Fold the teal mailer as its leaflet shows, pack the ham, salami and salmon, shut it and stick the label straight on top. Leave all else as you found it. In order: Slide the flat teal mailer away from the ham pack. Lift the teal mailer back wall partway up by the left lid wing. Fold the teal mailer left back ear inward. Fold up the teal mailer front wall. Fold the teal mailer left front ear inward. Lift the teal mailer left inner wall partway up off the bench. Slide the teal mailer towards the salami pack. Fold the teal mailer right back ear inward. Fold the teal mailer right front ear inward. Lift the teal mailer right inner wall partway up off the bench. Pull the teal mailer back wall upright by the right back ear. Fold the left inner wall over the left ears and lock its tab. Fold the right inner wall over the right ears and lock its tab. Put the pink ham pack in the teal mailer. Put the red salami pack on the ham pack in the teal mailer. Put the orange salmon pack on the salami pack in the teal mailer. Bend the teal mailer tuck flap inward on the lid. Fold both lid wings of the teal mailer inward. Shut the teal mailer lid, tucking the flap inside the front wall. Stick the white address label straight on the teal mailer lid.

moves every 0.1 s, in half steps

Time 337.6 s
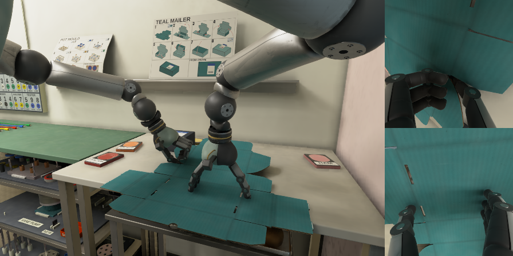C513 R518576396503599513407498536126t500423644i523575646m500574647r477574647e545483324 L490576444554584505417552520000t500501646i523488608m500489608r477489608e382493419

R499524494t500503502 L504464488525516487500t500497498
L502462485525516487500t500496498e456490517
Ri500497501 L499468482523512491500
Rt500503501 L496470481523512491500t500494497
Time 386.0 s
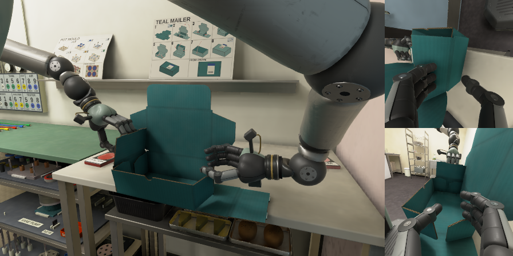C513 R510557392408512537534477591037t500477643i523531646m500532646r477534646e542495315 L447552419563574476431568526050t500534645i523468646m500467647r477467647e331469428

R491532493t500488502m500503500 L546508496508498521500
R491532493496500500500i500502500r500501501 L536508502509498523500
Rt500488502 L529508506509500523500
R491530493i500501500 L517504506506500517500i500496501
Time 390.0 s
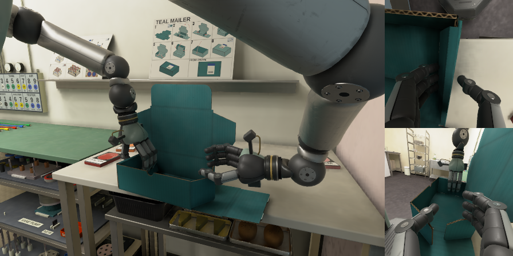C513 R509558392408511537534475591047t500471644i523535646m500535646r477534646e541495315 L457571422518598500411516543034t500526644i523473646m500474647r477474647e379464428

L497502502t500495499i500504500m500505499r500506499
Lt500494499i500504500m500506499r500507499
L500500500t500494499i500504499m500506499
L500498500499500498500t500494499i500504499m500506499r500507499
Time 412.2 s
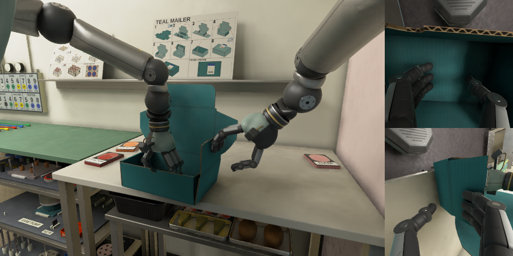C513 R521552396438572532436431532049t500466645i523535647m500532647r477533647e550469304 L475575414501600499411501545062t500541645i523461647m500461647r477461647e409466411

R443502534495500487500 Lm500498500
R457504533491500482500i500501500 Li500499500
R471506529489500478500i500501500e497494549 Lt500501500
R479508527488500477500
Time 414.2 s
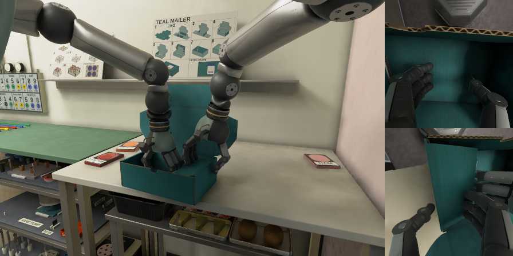C513 R507562406480596518413474541056t500463645i523539646m500536647r477536647e546470328 L475575413501600499411501545063t500541645i523461647m500460647r477461647e409466411

R497518499495502491500t500504500i500496500m500496500r500496500 L495510499
R499518498496500493500i500495500m500499500
R501520497496500493500i500495500m500501500
R502520496498500492500i500499500m500499500r500499500 Li500499500m500502500
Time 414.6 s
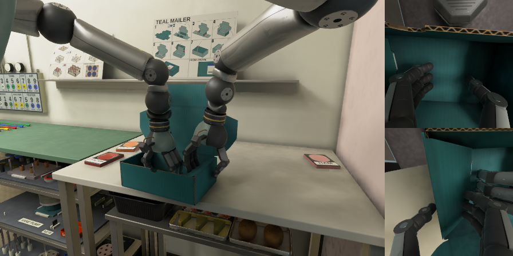C513 R508566406486598515412481543052t500466645i523536646m500535646r477533647e545472332 L475575413501600499411501545063t500541645i523461647m500460647r477461647e409466411

R502516496499500494500t500505499i500498500m500497500r500498500
R502512496
R503510498499500498500t500506499i500497500m500496500r500497500
R503510498t500505499i500497500m500496500r500497500
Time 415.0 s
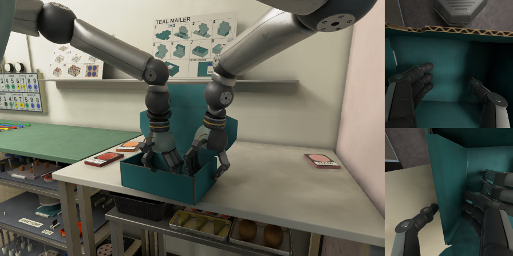C513 R509569406488598514411483543044t500471644i523534646m500532646r477531646e544473332 L475576413501600500411501545063t500541645i523461646m500460646r477461646e409466411

R503510498499500498500i500497500m500496500r500496500 Lm500503500r500498500
R505510497t500504500i500497500m500496500r500496500 Lt500501500
R506510494499500498500t500503500i500497500
R508508493t500503500i500497500m500497500r500497500 Lr500499501
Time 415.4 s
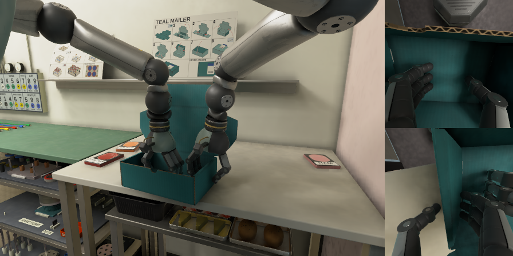C513 R510571405488598514411483543037t500475644i523530646m500529646r477528646e544473332 L475576413501600499411501545063t500541645i523461646m500460646r477460646e410466411

R510508494t500503500i500497500m500496500r500496500
R512508493t500504499i500496499m500496499r500495499
Rt500505499i500496499m500495499r500495499
Rt500506499i500496500m500495500r500494500 Lm500503501
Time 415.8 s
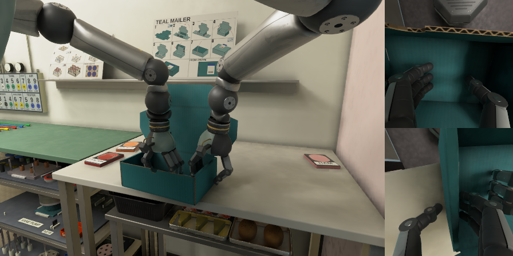C513 R512572405488598514411483543030t500479643i523528646m500527646r477526646e544474331 L475576413501600500411501545063t500541645i523461646m500461646r477460647e409466411

Rt500505499i500496500m500495500
R502500499t500505499i500495499m500494499r500493499
R502500499499500503500t500506499i500494499m500493499r500492499 Li500499501
Rt500506499i500494499m500492499r500491499
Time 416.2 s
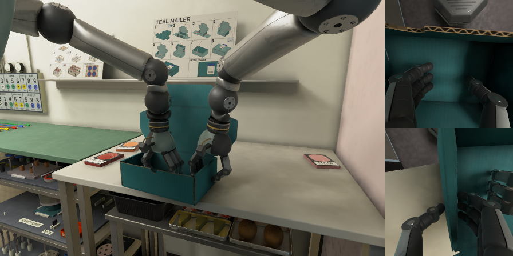C513 R511571405487598514411482542022t500484642i523525646m500524646r477523646e544474331 L475575413501600499411501545063t500541645i523461647m500461647r477460647e409466411

Rt500506498i500493499m500492498r500491498 Lm500504500
R502500496500502500500t500507498i500493499m500492498r500491498
Rt500508497i500493499m500491498r500490498 Lt500500501r500499500
Rt500509497 Lt500500501i500499500r500501500
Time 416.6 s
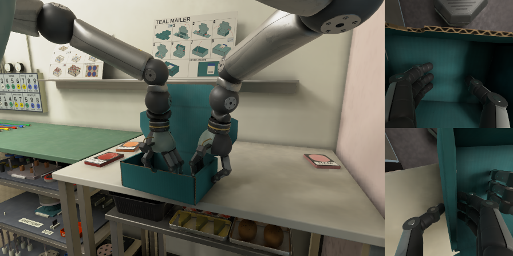C513 R511571405487598514411482543020t500485643i523523646m500522646r477522647e545474330 L475575413501600499411501545061t500541645i523460647m500462647r477460647e409466411

R502500499t500510496i500493498m500491498 Lt500499500r500501500
Rr500490497 Lt500500499m500502500
Rt500511495i500492498m500490497r500489497
R503500498504500507500t500512495 Lm500501500
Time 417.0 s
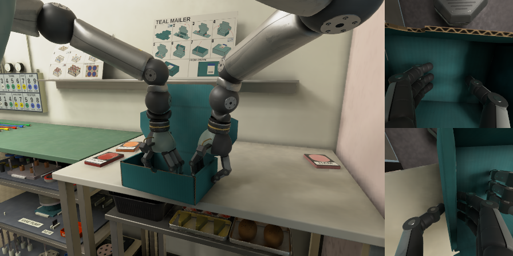C513 R511571405487598514411482543020t500485643i523523646m500522647r477521647e545474330 L475576413501600499411501545061t500541645i523461647m500462647r477460647e409466411

R505498497508500516500 Lr500501500
R505496497510498520500t500513494i500491497m500489497r500488496e511496468
R505494497511498522500t500515494i500489497m500488497r500486496 Lt500500501m500501500
R503490498512498523500 Li500500501r500502500
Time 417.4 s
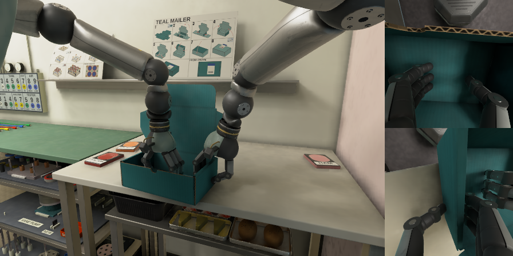C513 R512572404474594520414468540015t500487642i523521646m500520646r477520646e547474324 L475576413501600499411501545061t500541644i523461646m500462646r477460646e409466411

R502490499513498522500t500515494i500490497m500488496r500487496 Lm500500501
R500488500509500515500t500516493i500490497m500489496r500487496
Rt500517492m500490496r500488496 Lm500499500
Rt500517492i500492498m500491497r500489496
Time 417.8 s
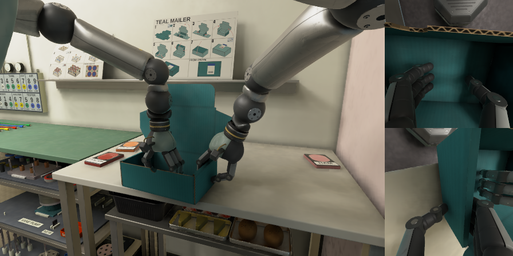C513 R513571404464590525418456538006t500490642i523514645m500513645r477513646e548474319 L475575413501600499411501545060t500541645i523461647m500463646r477461646e409466411

Rt500518491m500491497r500489496
Rt500519490i500493498 Lm500498501r500501501
Rt500520489i500492497m500490496r500488495 Lm500497501
L495510499i500499501
R497494499501500502500 L495490499
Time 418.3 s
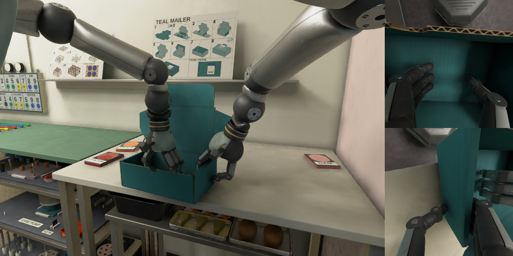C513 R512571404463590525418456537005t500491642i523513645m500513645r477513646e548474319 L475575414501600499411501545061t500541645i523461647m500462647r477461647e409465411

R497496499502500503500 L495464496501500502500t500501500i500498501m500495501
L508444486495500487500i500498500m500498500r500499500
R500502496501500502500 L521434476485500467500i500500499
R496500498502500503500 L526436470479500457500m500501499e415484553
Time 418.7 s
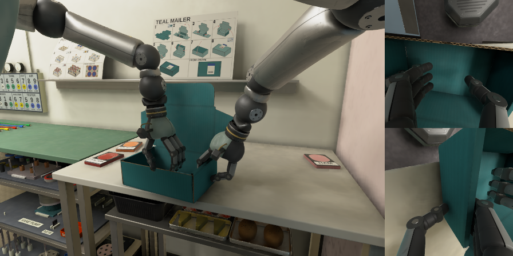C513 R513571404462589526419454537005t500492642i523514646m500514646r477513646e548474318 L479564410516598492412518545064t500541645i523460647m500460647r477461647e400461418

R496500498t500518490i500490496m500488496r500487495 L530436468478500455500e417498545
R499500498502500503500 L540452457478500455500e429528533
R501502497 L549474445478500455500e445550521
L549498442482500466500e477552504
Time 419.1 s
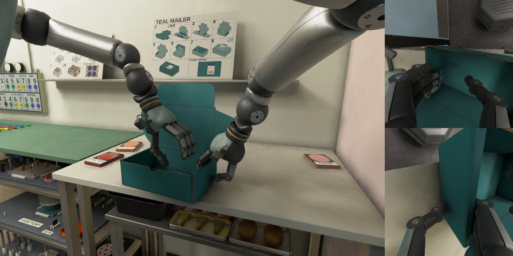C513 R513571404460588527420453537005t500492642i523514646m500514646r477513646e548475317 L489555400546586477424552539063t500541645i523460646m500460646r477460647e385465425

R499500498501500502500 L543518446491500482500
L531522458498500492500
R496500498501500502500 L519514473498500497500
L506504487
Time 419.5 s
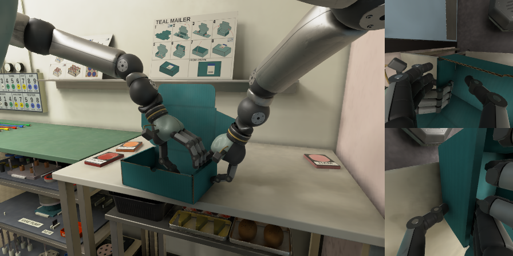C513 R513572404459587527420452536005t500492642i523514646m500514646r477513646e548475318 L495559392551582474426557537063t500541645i523460646m500460646r477460647e388472423

L498500497
R497496499
R499496498501500502500
hold
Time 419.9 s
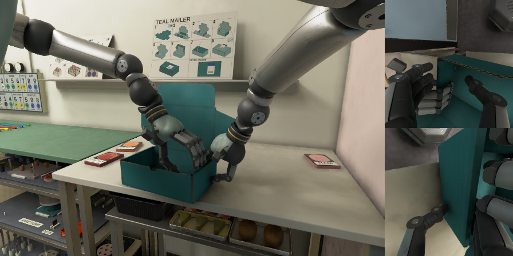C513 R512571404459587527421451536005t500492642i523514646m500514646r477513646e548475317 L495559392551582474427557537063t500541645i523460646m500460646r477460647e388472423

hold
L496506500
Rt500513494i500492497m500491497r500489496 L494512501
R496500500499502498500t500510496i500494498m500493498r500491497 L494514501500502500500
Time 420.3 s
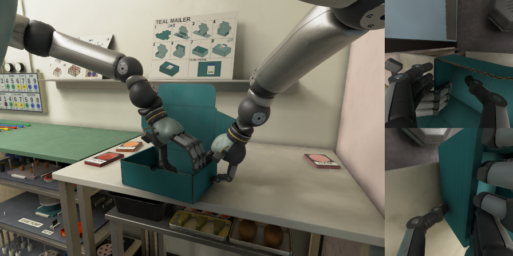C513 R513571404459587528421451536005t500492642i523514646m500514646r477513646e548475317 L495560392551582474426557537063t500541645i523460646m500460646r477460647e388473423

R494502501498502497500t500507497i500496498m500494498r500492497 L494514501
R494502501498502497500t500506498m500495498r500493497 L494514501
R496502500498504497500t500505499i500497499m500496499r500494498 L494514501500502500500
R496502500t500504499r500495498 L492516502
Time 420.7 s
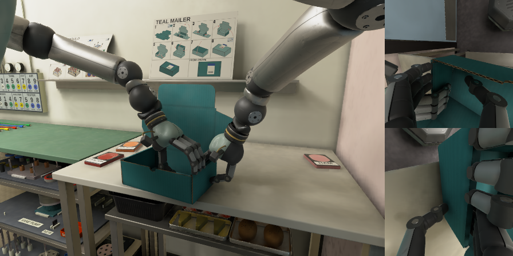C513 R512572405462589527420454539006t500491642i523515646m500514646r477514647e548475318 L494563393551582473428558538065t500541645i523459646m500459646r477459647e388474423

Rt500503499i500498499m500497499 L493518504500502500500
L494518501r500502500
Rt500502500 L494516501m500503501r500504500
Rr500495498 Li500505501m500504501
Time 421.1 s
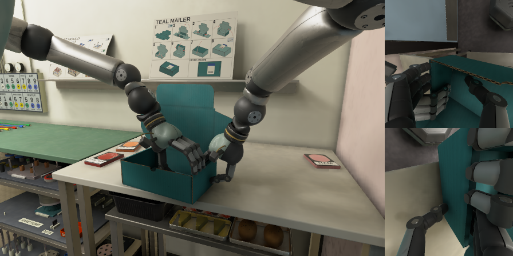C513 R512572405462589527420454539006t500491642i523515646m500514646r477514647e547475318 L494564393552581472429559538068t500541645i523456646m500456646r477456646e387476423

Ri500499500 Li500506501m500505501r500506500
Rt500504499i500498500r500494498 L496506500i500507501m500506501
Rt500509497i500495499m500494498r500492497 L496468500m500507501r500507500e507472503
R496502500499500498500t500509496i500495498 L490432503t500504500i500504500m500503500r500503500e497448511
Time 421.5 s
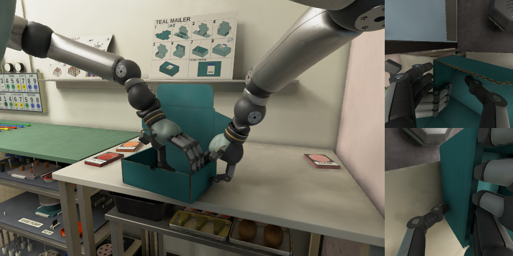C513 R512572405462589527420454539005t500492642i523516646m500515647r477514647e547475319 L494559394551581473428558538063t500542645i523461647m500461647r477461646e386474424

R496500500497500490500t500509496i500493497m500492497r500490496 L462434523505500509500t500507500i500495500m500495500r500495500
R493500500492500484500 L430466542508502514500t500510499i500489499m500489499r500489500
R493500500490500480500 L414482554509504515500t500511499i500486499m500487499r500487500
R495500496489500481500i500493498r500491497 L414488554508504514500t500512500i500487500m500487500r500487500e456462517
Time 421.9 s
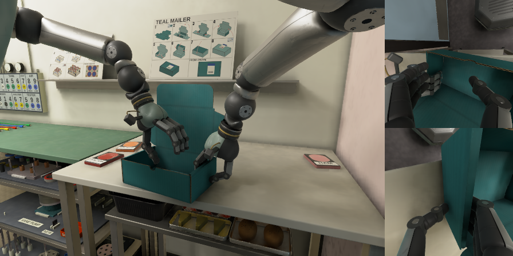C513 R512572405473594522416466541005t500492642i523515646m500514646r477513646e547475322 L479552403543587477424549543084t500552645i523450647m500450647r477450647e378463428

R502500476493506488500 L415488556508504514500t500512500i500488500m500488500r500488500e455458515
R509502453497510495500 L416488555509504515500
R515502440499512498500 L416486550509504515500
R515502440500512500500 L416486550509504515500t500502500
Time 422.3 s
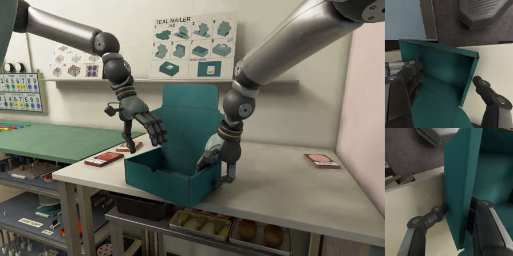C513 R513572398477595521417470547005t500492642i523516646m500514646r477512646e548473317 L463550414534592481421539547100t500558645i523441647m500441647r477441647e368455430

R509502464500508500500 L414490554507502515500e460466503
R500502488 L413490557507502515500
R497502499 L414490559509504515500
L415488556509504515500
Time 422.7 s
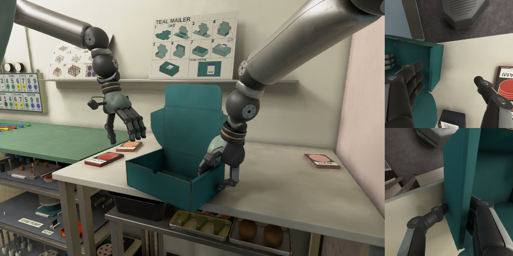C513 R515572393478595522419470550005t500491642i523515646m500514646r477512646e549473312 L442548428522597487419526552103t500561645i523440647m500440647r477440647e358448431

L417488552508504514500
L417488552508504514500e474472495
L415488553509502515500
L422488549508502514500
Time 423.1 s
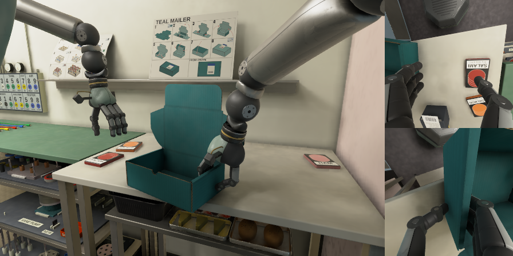C513 R515572393478595522419470550005t500491642i523515646m500514646r477512646e549473312 L424545441511599493418513555103t500561645i523440647m500440647r477440647e350442430

L452494529505502509500
L483498510
hold
hold
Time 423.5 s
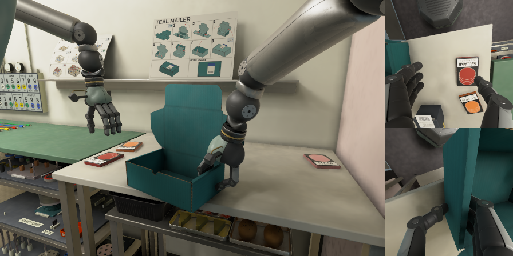C513 R515572393478595522419470550005t500491642i523515646m500514646r477512646e549473312 L420545443509599494418511556103t500561645i523440647m500440647r477440647e348440429

hold
B506499500
B517496501
B530494502
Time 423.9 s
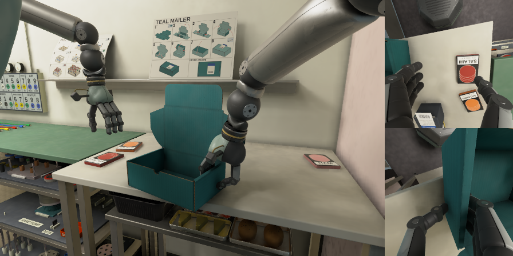C513 R517571396478595522419470550005t500491643i523514646m500514646r477513646e551473315 L422544446509599495418511556103t500561645i523440647m500440647r477440647e349441432

B538492502
B543491502
B544491502
B541492503
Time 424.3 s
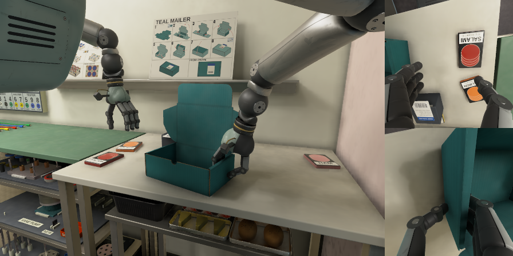C513 R527572415478595522418470549005t500491642i523514646m500514646r477513646e560473332 L432545464509599494417511555103t500561645i523440647m500440647r477440647e359441447

B534493502
B523495501
R495502491499500498500 B512498500
R496502493
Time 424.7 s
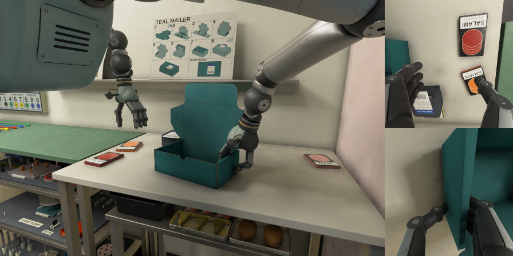C513 R532572423478595522418470549005t500491642i523514646m500514646r477513646e566472341 L436545472509599494417510555103t500561645i523440647m500440647r477440647e363440456

hold
Rt500510496m500494499
hold
hold
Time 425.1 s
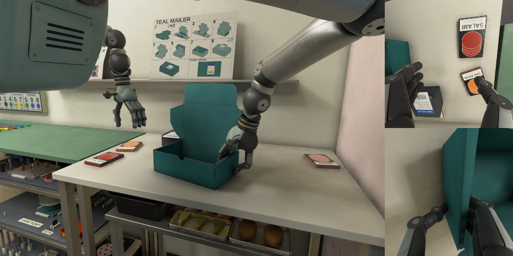C513 R531572422478595522418470549005t500491643i523515646m500513647r477512646e566473342 L436545471509599494417511555103t500561645i523440647m500440647r477440647e363440456

hold
hold
L496498498
hold
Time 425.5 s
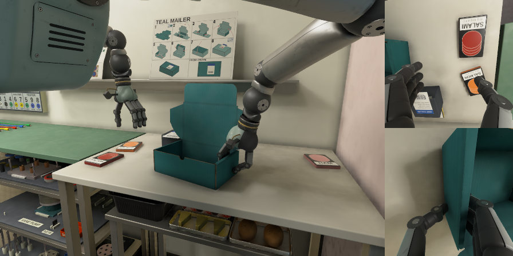C513 R531572422478595522418470549005t500491643i523515646m500514647r477512646e566473342 L436545471509599494417511555103t500561645i523440647m500440647r477440647e364441456

R499498498
hold
hold
hold
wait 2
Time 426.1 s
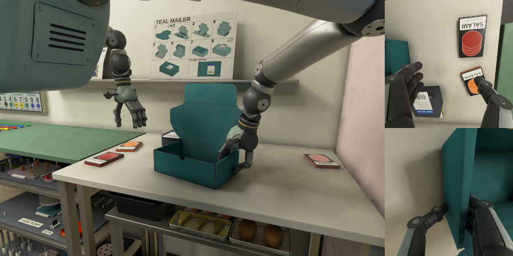C513 R531571422478595521418470549005t500491643i523514646m500513647r477512646e566473342 L436545471509599494417511555103t500561645i523440647m500440647r477440647e363440456

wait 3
R497498499t500506498i500496499m500496499r500496499
Rt500501500i500499500m500499500r500499500
Rt500499500i500501500m500501500r500501500
hold
Rt500499500i500501500m500501500r500501500
Ri500501500m500501500
Rt500496500i500504500m500504500r500504500
Rt500488501i500508500m500507500r500507500
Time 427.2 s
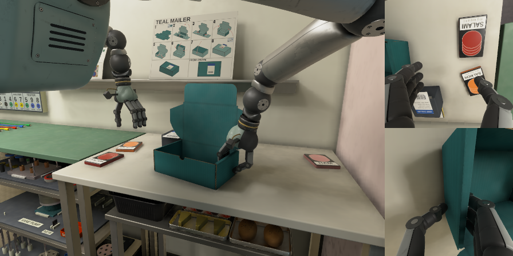C513 R531571422478595521418470549012t500487643i523518646m500517647r477516647e566473342 L436545471509599494417511555103t500561645i523440647m500440647r477440647e363440456

Rt500483501i500511500m500510500r500510500
Rt500484501i500512500m500511500r500512500
Rt500486501i500512500m500511500r500512500
Rt500487501i500512500m500511500r500512500
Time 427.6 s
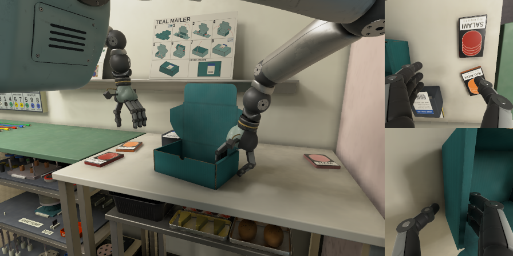C513 R531571422478595521418470549042t500470645i523532647m500530647r477530647e566473342 L436545471509599494417511555103t500561645i523440647m500440647r477440647e363440456

Rt500487500i500512500m500512500r500512500
Rt500487500i500512500m500512500r500512500
Rt500487500i500512500m500512500r500512500
Rt500487500i500512500m500512500r500512500
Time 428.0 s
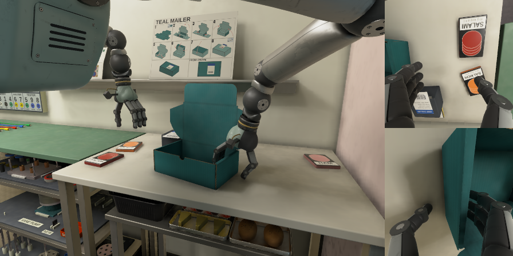C513 R531571422478595521418470549071t500455645i523547647m500544647r477544647e566473342 L436545471509599494417511555103t500561645i523440647m500440647r477440647e363440456

Rt500487500i500512500m500512500r500512500
Rt500488500i500511500m500511500r500511500
Rt500488499i500510499m500510499r500510499
Rm500507499
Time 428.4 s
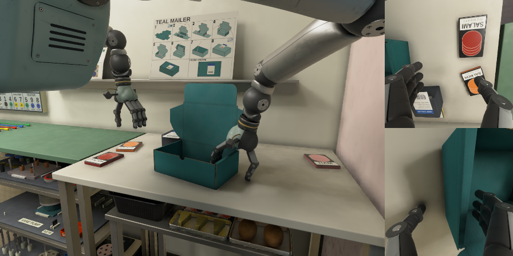C513 R531571422478595521418470549098t500442645i523560647m500557647r477557647e566473342 L436545471509599494417511555103t500561645i523440647m500440647r477440647e363440456

Rt500495500i500502500
Ri500499500r500502500
Rt500498500
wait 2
R499498498t500498500
hold
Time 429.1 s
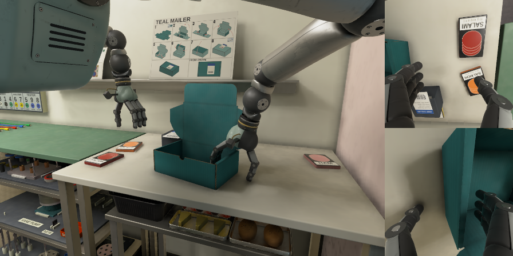C513 R531571422478595521418471549104t500438645i523560646m500560647r477560647e566473342 L436545471509599494417511555103t500561645i523440647m500440647r477440647e363440456

R499496498
hold
R497496499
R494480497499500498500t500501500
R487442489489504493500
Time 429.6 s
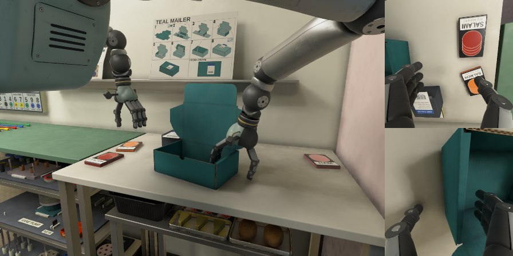C513 R531568421479596520418472550104t500438645i523560646m500560647r477560647e566472342 L436545471509599494417510555103t500561645i523440647m500440647r477440647e363440456

R480410486482506490500
R478400485480506486500
R497414479483506487500t500498500i500503500m500503500r500502500e499450533
R541454467e505454485
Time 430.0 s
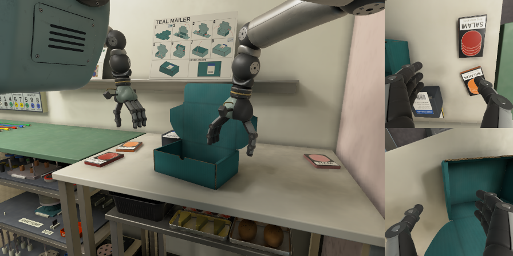C513 R529551418488599509418485556105t500438645i523561646m500560647r477560647e566464347 L436545471509599494417511555103t500561645i523440647m500440647r477440647e363441456

R579486456t500498500i500502500r500502500e510478450
R591500449e510494441
R591502449
R590500452
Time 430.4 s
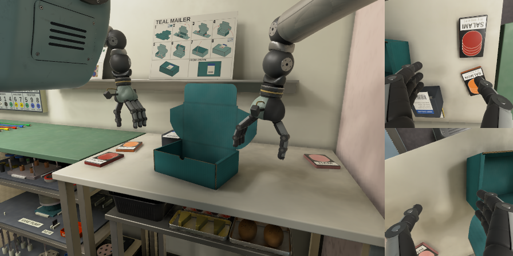C513 R550550407488599509419485556109t500436645i523562646m500562647r477562647e568460333 L436545471509599494417510555103t500561645i523440647m500440647r477440647e364440456

R590500459
R592502472
R593504489501500497500
R591506514506502494500
